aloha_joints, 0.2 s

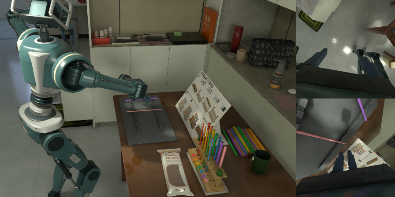R joints 68 29 -99 96 22 -91 -31, 546 -185 858, 62 -43 -66, 78 45 44, 14. L joints 1 103 9 110 106 -95 21, 353 440 1096, 0 0 -100, 0 -100 0, 110. Torso joints 423. Base. Camera -463 -1267 1766, 58 63 -52, 75 -66 4
[0.024, 1.796, 0.159, 1.914, 1.845, -1.664, 0.371, 1.00, 1.186, 0.502, -1.729, 1.670, 0.377, -1.581, -0.544, 0.12, 0.423, 0.000, 0.000, 0.000]

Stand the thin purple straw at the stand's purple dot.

[0.025, 1.794, 0.157, 1.914, 1.843, -1.663, 0.371, 1.00, 1.221, 0.299, -1.796, 1.478, 0.429, -1.544, -0.814, 0.12, 0.424, 0.000, 0.000, 0.000]
